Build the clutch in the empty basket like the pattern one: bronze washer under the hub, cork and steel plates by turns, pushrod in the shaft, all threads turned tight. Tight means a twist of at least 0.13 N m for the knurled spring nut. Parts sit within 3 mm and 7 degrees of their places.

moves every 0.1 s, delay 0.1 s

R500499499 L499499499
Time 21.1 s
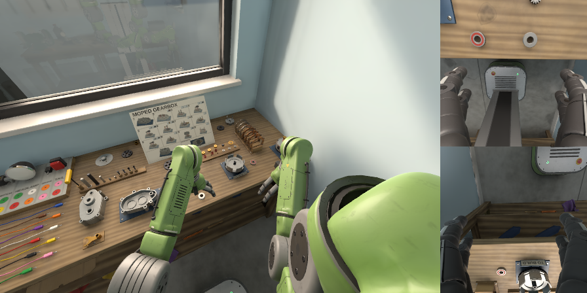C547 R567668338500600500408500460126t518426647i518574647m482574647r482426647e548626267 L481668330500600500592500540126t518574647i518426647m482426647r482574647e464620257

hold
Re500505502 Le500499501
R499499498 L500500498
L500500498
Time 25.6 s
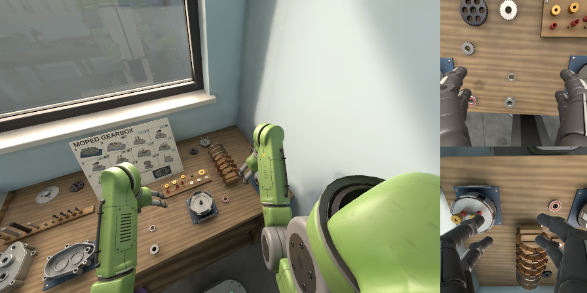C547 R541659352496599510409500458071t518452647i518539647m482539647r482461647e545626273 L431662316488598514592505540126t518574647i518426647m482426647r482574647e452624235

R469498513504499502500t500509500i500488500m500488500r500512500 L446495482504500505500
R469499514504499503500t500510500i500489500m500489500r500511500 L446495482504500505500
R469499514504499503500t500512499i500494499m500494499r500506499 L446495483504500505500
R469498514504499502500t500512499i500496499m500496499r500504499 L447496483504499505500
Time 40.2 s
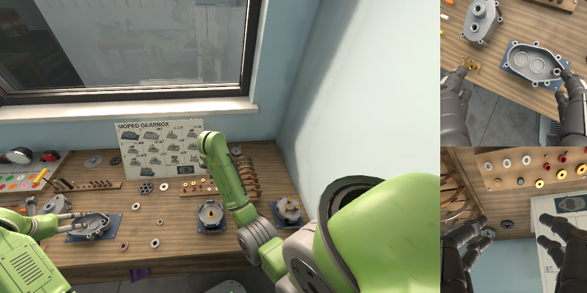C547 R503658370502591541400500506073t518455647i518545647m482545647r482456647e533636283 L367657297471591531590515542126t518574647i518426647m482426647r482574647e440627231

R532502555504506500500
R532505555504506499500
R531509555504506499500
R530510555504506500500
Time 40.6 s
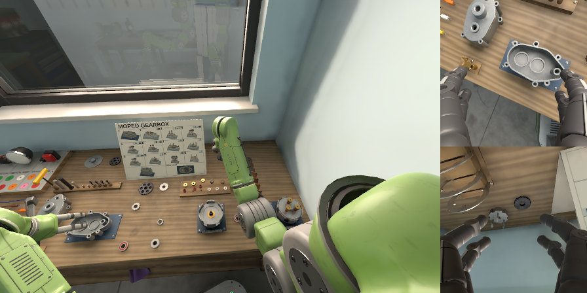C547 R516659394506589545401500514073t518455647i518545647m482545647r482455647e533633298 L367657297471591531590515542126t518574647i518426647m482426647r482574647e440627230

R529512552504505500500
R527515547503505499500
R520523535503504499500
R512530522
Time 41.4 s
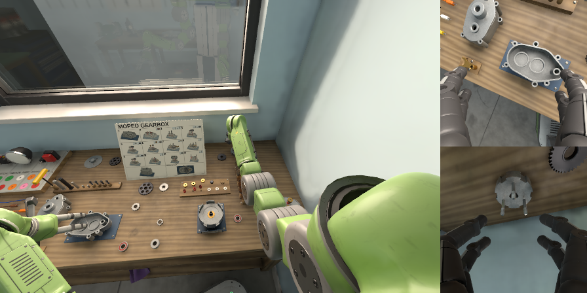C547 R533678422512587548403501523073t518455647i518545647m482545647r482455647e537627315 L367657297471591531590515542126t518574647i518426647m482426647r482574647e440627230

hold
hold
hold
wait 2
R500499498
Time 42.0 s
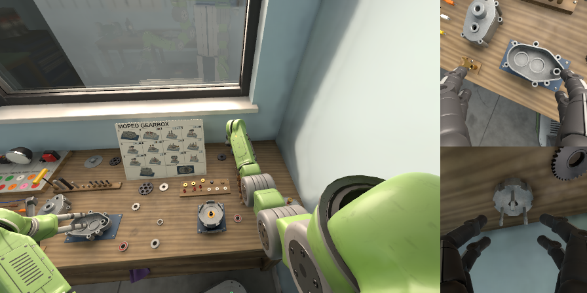C547 R532681422512587549403500523073t518455647i518545647m482545647r482455647e537628315 L367657297471591531590515542126t518574647i518426647m482426647r482574647e440627230

R499499498
hold
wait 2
R501503499
R501508499
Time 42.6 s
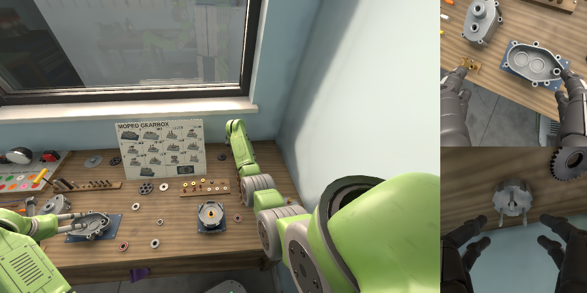C547 R532681422512587549403500523073t518455647i518545647m482545647r482455647e537628315 L367657297471591531590515542126t518574647i518426647m482426647r482574647e440627230

R501515499500501501500
R501520500
R501520500
R500515499
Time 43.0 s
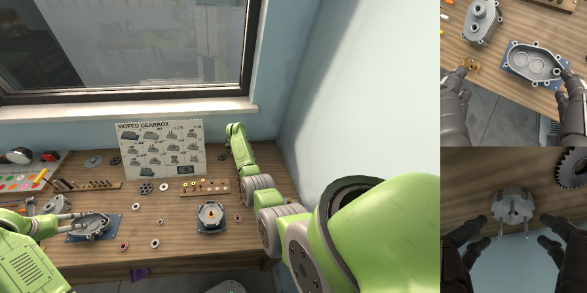C547 R532688422512587548403500524073t518455647i518545647m482545647r482455647e537628315 L367657297471591531590515542126t518574647i518426647m482426647r482574647e440627230

R500507498
hold
hold
hold
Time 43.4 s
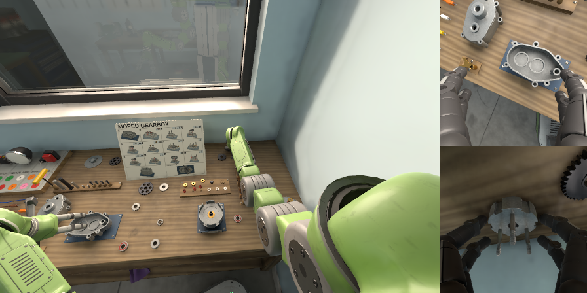C547 R532692422512587548403500524073t518455647i518545647m482545647r482455647e537629315 L367657297471591531590515542126t518574647i518426647m482426647r482574647e440627230

Rt500503500i500497500m500498500r500503500
Rt500508500i500492500m500492500r500508500
Rt500512500i500488500m500488500r500512500
Rt500511500i500489500m500488500r500511500
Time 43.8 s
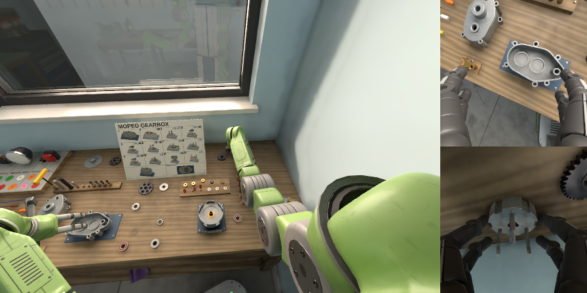C547 R532692422512587548403500524063t518461647i518540647m482540647r482460647e537629315 L367657297471591531590515542126t518574647i518426647m482426647r482574647e440627230

Rt500502499i500496499m500497499r500503499
Rt500510497i500482496m500486496r500514496
Rt500520495i500468491m500474492r500526492
Rt500525493i500464489m500471490r500529490
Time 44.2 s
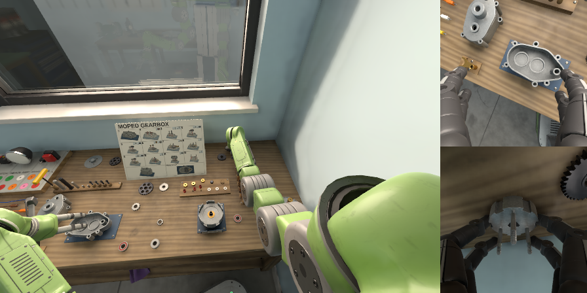C547 R532692422512587548403500524056t518464646i518536646m482527645r482473645e537629315 L367657297471591531590515542126t518574647i518426647m482426647r482574647e440627230

Rt500527493i500463488m500479492r500522492
R501493499i500466490m500492498r500508498
R501485499t500521496i500472494m500504504r500496504
R500474499t500515498i500478496m500510505r500490505
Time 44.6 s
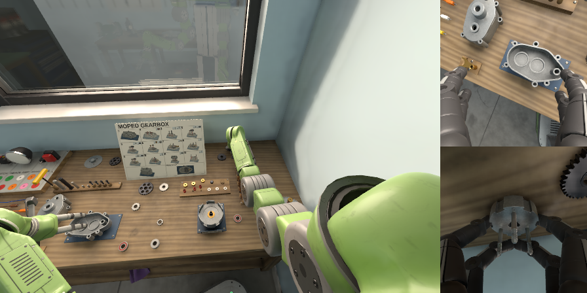C547 R532690422512587548403499524054t519466646i518536646m482507639r482494639e537629315 L367657297471591531590515542126t518574647i518426647m482426647r482574647e440627230

R500465499t500511499i500482497m500513505r500487505
R500460499t500509499i500485498m500513504r500487504
R500459499t500507499i500487498m500511502r500490502
R500460498t500506499i500489498m500508501r500492501
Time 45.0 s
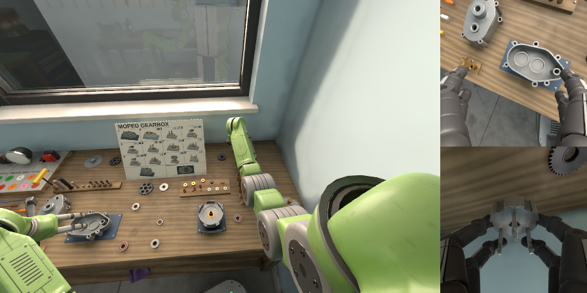C547 R532677422511587549403499524055t519466647i518537647m482520645r482480645e537628315 L367657297471591531590515542126t518574647i518426647m482426647r482574647e440627230

R498461495i500490499m500506501r500494501
R492468484500502500500t500509499i500486498m500499500r500501500
R486477471500504500500t500513497i500480496m500492498r500507498
R478487457500506499500t500516496i500475494m500487496r500512496
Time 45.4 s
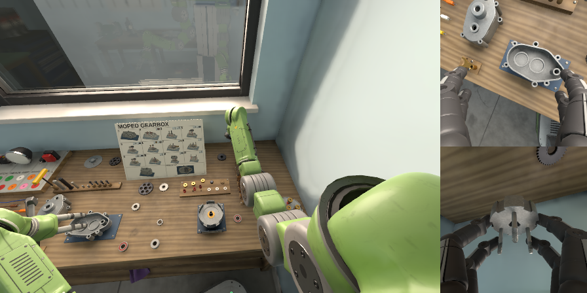C547 R530662418512587549403499526056t519465647i518537647m482525646r482475645e536625314 L367657297471591531590515542126t518574647i518426647m482426647r482574647e440627230

R473493447500507499500i500477495m500491498r500509498
R470497442499508500500t500513498i500479496m500499500r500502500
R470498441499509500500t500510499i500483497m500505502r500495502e491511464 Le499501501
R471499442499509500500t500508499i500486498m500508502r500492502
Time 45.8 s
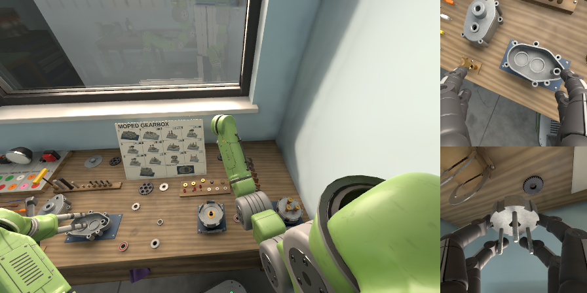C547 R519659397517586547406499535055t519466647i518537647m482516643r482484643e532633301 L367657297471591531590515542126t518574647i518426647m482426647r482574647e440627230

R471499442500508500500t500507499i500488498m500508502r500492502
R471499442499508500500t500506499i500490499m500507502r500493502
R470498442499508500500t500507499i500489498m500504501r500496501
R470498441499509500500t500509498i500485497m500499499r500502499
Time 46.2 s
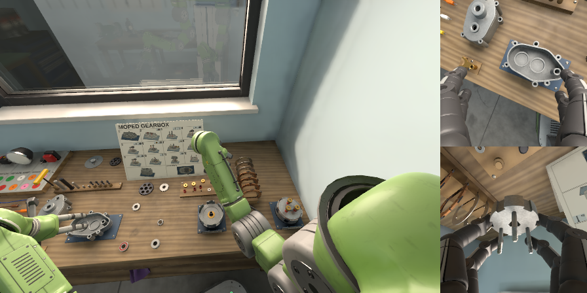C547 R507660373523586545411499546056t519465647i518537647m482525646r482475646e529637286 L367658297471591531590515542126t518574647i518426647m482426647r482574647e440628230

R471499441499509500500t500511497i500482496m500495498r500506498
R472499442499508500500t499512497i500481496m500493498r500507498
R473499446499508500500t499513498i501480496r500505499
R478499456499506500500
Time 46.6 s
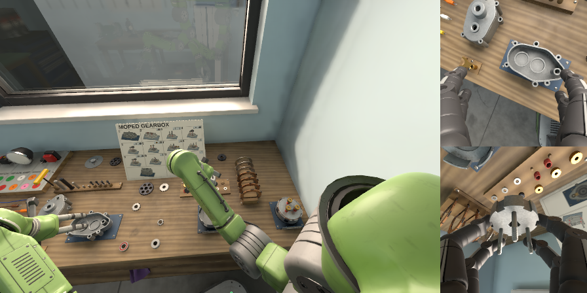C547 R494659349527586542417499556055t518466647i518536647m482521644r482480644e528637275 L367658297471591531590515542126t518574647i518426647m482426647r482574647e440628231

R485499469499504500500t500512498i501482496r500501500
R493500484499503500500t500511498i500484497m500502501r500498501
R499501494t500509498i500486497m500505501r500495501
Rt500508499i500487498m500506501r500494501
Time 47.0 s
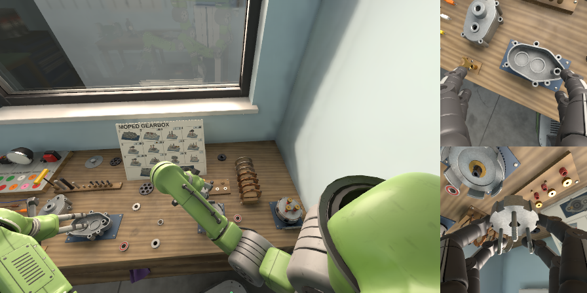C547 R488659338530587540420499561055t518466647i518537647m482520644r482481644e527635271 L367658297471591531590515542126t518574647i518426647m482426647r482574647e440628231

Rt500507499i500488498m500505501r500495501
Rt500509498i500485497m500501500r500499500
Rt500512498i500482497m500495499r500504499
Rt500514497i500479496m500492498r500508498
Rt500514497i500478495m500493498
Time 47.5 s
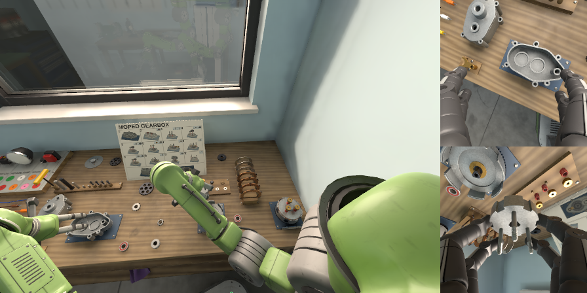C547 R488659338530587540421500561055t518465647i518537647m482523645r482477645e527635271 L367658297471591531590515542126t518574647i518426647m482426647r482574647e440628231

Ri500480496m500497499r500503499
Rt500511498i500483497m500502501r500498501
Rt500509499i500485498m500505502r500495502
Rt500508499i500487498m500507502r500494502
Rt500507499i500488498m500506501r500494501 B499503496
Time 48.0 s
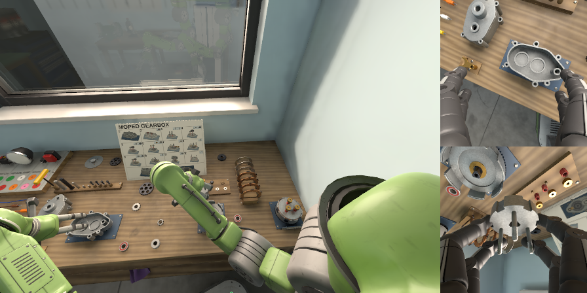C547 R488659338530587540421500561055t518465647i518537647m482520644r482481644e527635271 L367658297471591531590515542126t518574647i518426647m482426647r482574647e440628231

Ri500489498 B498511484
R501499499t500509499i500486498m500501500r500499500 B496523466
Rt500512498i500481497m500495499r500506499 B494535450
Rt500514497i500479496m500492498r500508498 B493543439
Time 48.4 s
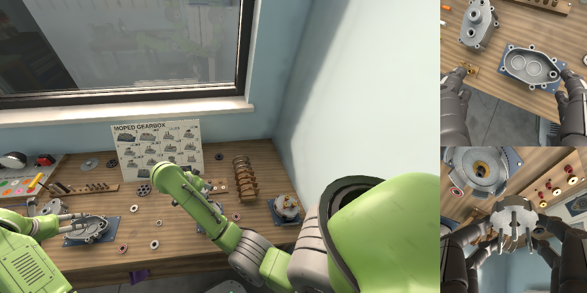C548 R488659338530587539421499561055t518465647i518537647m482525645r482476645e524635268 L367657297471591530590515542126t518574647i518426647m482426647r482574647e437628229

B493547434
Rt500512497i500482496m500499499r500501499 B493547434
Rt500510498i500485497m500504501r500496501 B493543440
R502500502500500500500t500508499i500487498m500507502r500493502 B495535450
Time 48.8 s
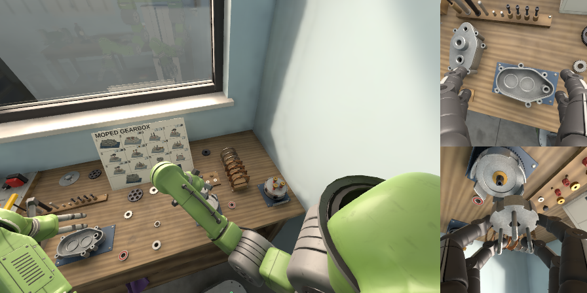C547 R489659339530587540420500561055t518466647i518536647m482519644r482482644e527635271 L368658298471591531590514542126t518574647i518426647m482426647r482574647e439628232

Rt500507499i500488498m500506502r500494502 B497523465
Rt500509499i500486498m500502501r500498501 B498511483
Rt500511498i500484497m500497499r500502499
Rt500512497i500482496m500495498r500505498
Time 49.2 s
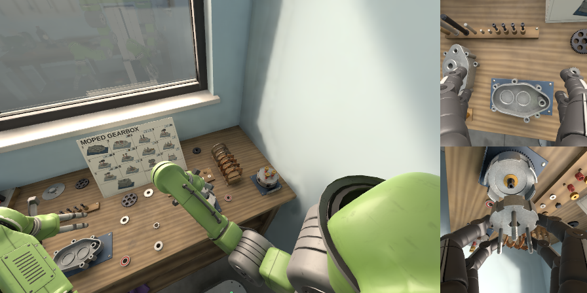C547 R490659339530586540420500561055t518465647i518537647m482525646r482476646e529635272 L369658298471591531590514542126t518574647i518426647m482426647r482574647e442628232

Rt500512498m500496499r500504499
Rt500511498i500483497m500499500r500501500
Rt500510498m500501500
Ri499485497m500502500r500498500
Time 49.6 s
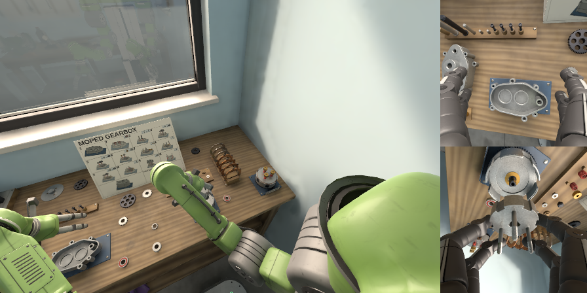C547 R488659338530587540420500561055t518466647i518536647m482520644r482480644e526635271 L367658297471591531590515542126t518574647i518426647m482426647r482574647e439628230

Rt500509499m500503501r500497501
hold
Rt500510498i499484497m500500501r500501500
Rt500511498i499484497m500498499
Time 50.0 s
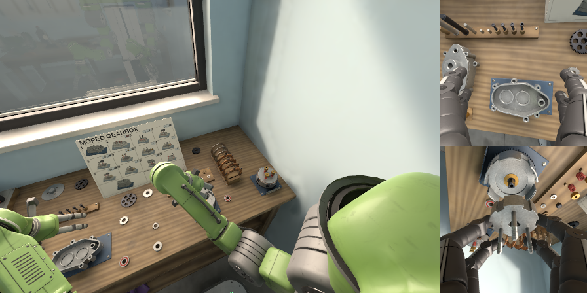C547 R489659338530586540420500561055t518465647i518536647m482523645r482478645e527635271 L368658297471591531590514542126t518574647i518426647m482426647r482574647e441628231

R501502499i499484497m500498499
R501509499i499484497
R502520499t500510498i499485497m500501500r500499500e504508497
R503533500i499485497
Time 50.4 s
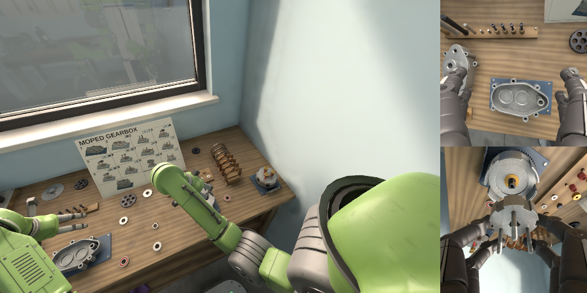C547 R488661338530587540420500561055t518465647i518536647m482521644r482479645e527636271 L367658297471591531590515542126t518574647i518426647m482426647r482574647e440628231

R503537500i499486497
R503527500i499485497
R502514500i499484497
R501505499t500511498i499483497m500499500r500501500
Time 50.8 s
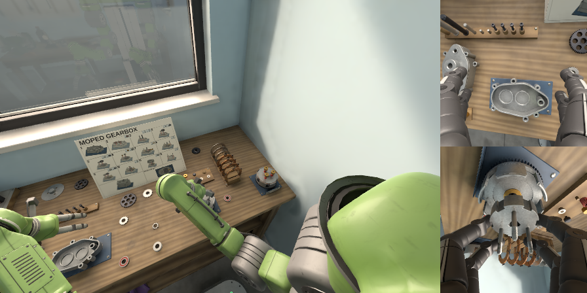C547 R489674339531586540421500561055t518465647i518537647m482522644r482478645e529642269 L367658297471591531590515542126t518574647i518426647m482426647r482574647e440628231

Ri499483497
Ri499483497
Rt500510498i499484497
hold
R502500500499499501500i499485497m500501500r500499500
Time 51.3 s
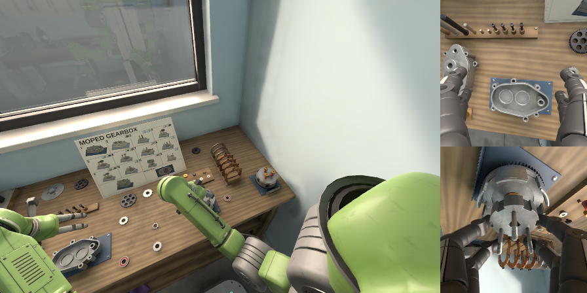C547 R489676339530587540420500561055t518465647i518537647m482521644r482479645e530643269 L367658297471591531590515542126t518574647i518426647m482426647r482574647e440628231

R502501500498499502500i499485497
R503502500498499503500i499485497
R503503500498499503500i499484497
R502506499i499484497r500501500
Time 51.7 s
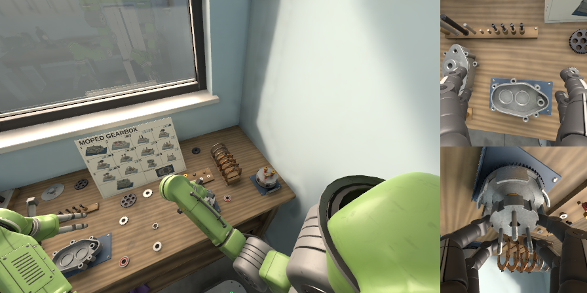C547 R490677339528588539420499560055t518465647i518537647m482522644r482478645e531643269 L367658297471591531590515542126t518574647i518426647m482426647r482574647e440628231

R501507499499500501500i499483497m500499500
R501507499i499483497
R501505500i499483497
Ri499484497
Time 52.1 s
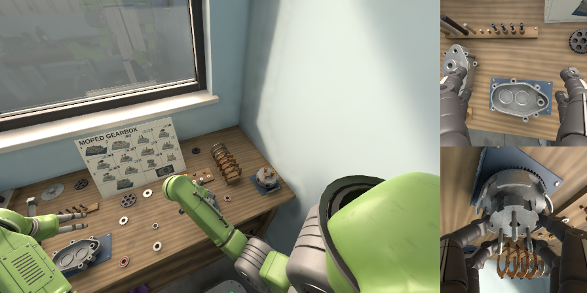C547 R490680339526589537420499559055t518465647i518537647m482522644r482479645e531644269 L367658297471591531590515542126t518574647i518426647m482426647r482574647e440628231

hold
Ri499485497m500501500r500499500
hold
Rt500506499i499491499
Rt500501500i500498500m500499500r500501500
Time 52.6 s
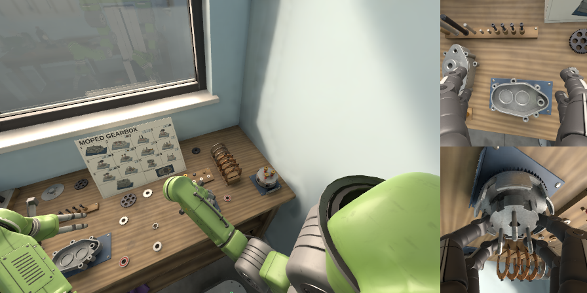C547 R490681339526589537420499559055t518465647i518537647m482522644r482478645e532645268 L367658297471591531590515542126t518574647i518426647m482426647r482574647e440628231

Rt500499500i500501500m500501500r500499500
Rt500498500i500501500
Rt500498500i500502500m500503500r500497500
Rt500498500i500502500m500504500r500496500
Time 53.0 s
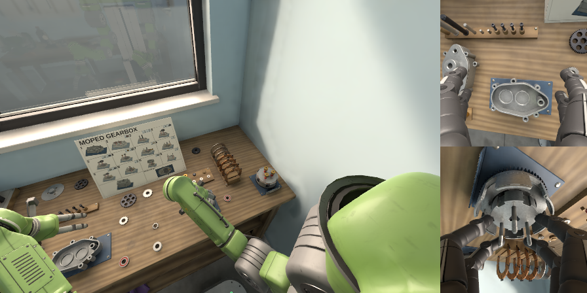C547 R490680339526589537420498559059t518463647i518539647m482523644r482478645e532645268 L367658297471591531590515542126t518574647i518426647m482426647r482574647e440628231

R502495500500499499500t500493499i500507499m500514501r500486501
R503486501499497499500t500488500i500512500m500520502r500479502
R508477504497493497500t500485500i500516500m500523502r500476502
R517470512495484493500t500484500i500517500m500522501r500477501
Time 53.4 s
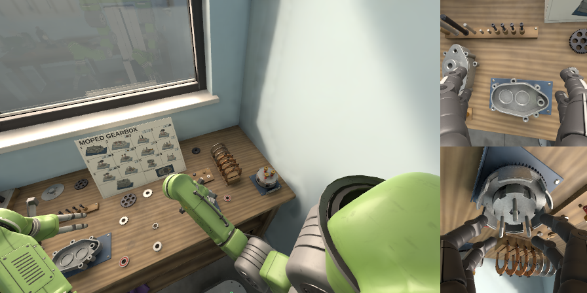C547 R490677339526589537418500557078t518454647i518548647m482539646r482461647e531644269 L367658297471591531590515542126t518574647i518426647m482426647r482574647e440628231

R526470519493474488500t500483499i500518499m500521500r500479499
R533478524492467484500t500488499i500513499m500516499r500485499
R537489528493463481500t500494500i500506500
R539500531495460478500i500500499m500504500r500496500
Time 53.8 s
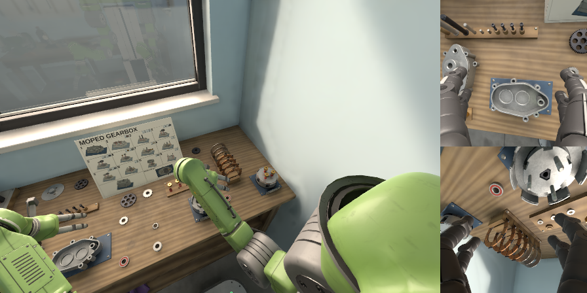C547 R502666348527588538404521520116t518435646i518567647m482563647r482437647e533639271 L367658297471591531590515542126t518574647i518426647m482426647r482574647e440628231

R538508530498462479500i500497500e515504492
R534515526500468482500t500501500e516506487
R527518519502476487500
R517514511502487493500
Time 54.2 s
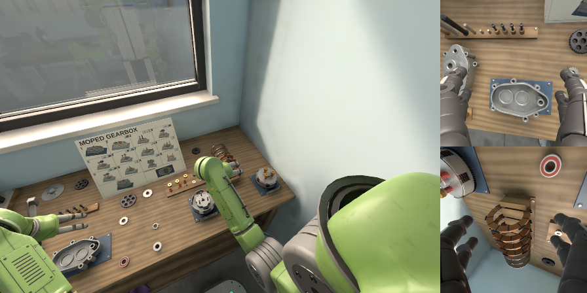C547 R517670360529582549416546472115t518435647i518565646m482565647r482435647e538640268 L367658297471591531590515542126t518574647i518426647m482426647r482574647e440628231

R508508504
R502504501501499499500
hold
hold
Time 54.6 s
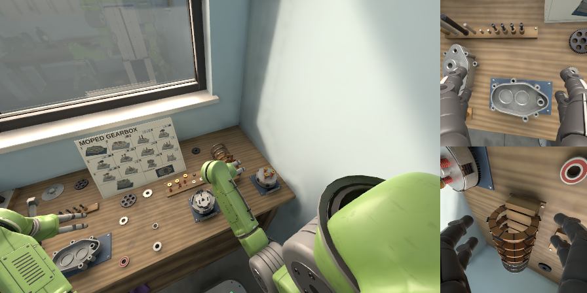C547 R520674363528580553421550466114t518435647i518565647m482565647r482435647e541642266 L367658297471591531590515542126t518574647i518426647m482426647r482574647e440628231

hold
R503503499
R506508500500500501500
R510515502
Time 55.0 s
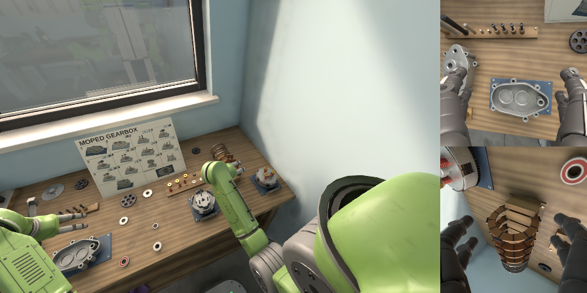C547 R520675363528580553421550466114t518435647i518565647m482565647r482435647e541642265 L367658297471591531590515542126t518574647i518426647m482426647r482574647e440628231

R512520504
R512520505
R509516504
R505509501
